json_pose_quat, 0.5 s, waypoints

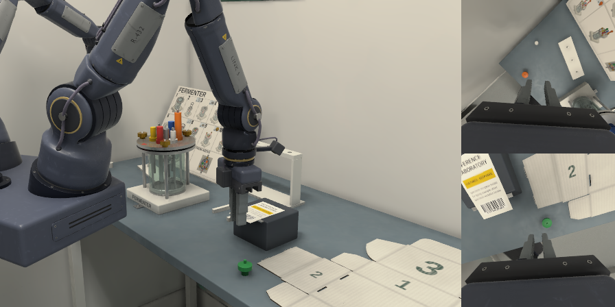R 233 -446 881, 0 0 -100, -55 -84 0, 16. L 563 249 1003, 4 3 -100, 42 -91 -1, 26. Base. Camera -599 -899 1290, 84 47 -27, 49 -87 0
{"right": {"position": [0.233, -0.446, 0.881], "rotation": [0.002, -0.958, 0.286, 0.000], "gripper": 0.016}, "left": {"position": [0.563, 0.249, 1.003], "rotation": [0.011, -0.977, -0.212, -0.024], "gripper": 0.026}, "base": [0.000, 0.000, 0.000]}

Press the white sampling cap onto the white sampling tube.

{"right": {"position": [0.219, -0.471, 0.841], "rotation": [0.001, -0.943, 0.333, 0.002]}, "left": {"position": [0.635, 0.297, 0.861], "rotation": [0.030, -0.895, -0.442, -0.051]}}
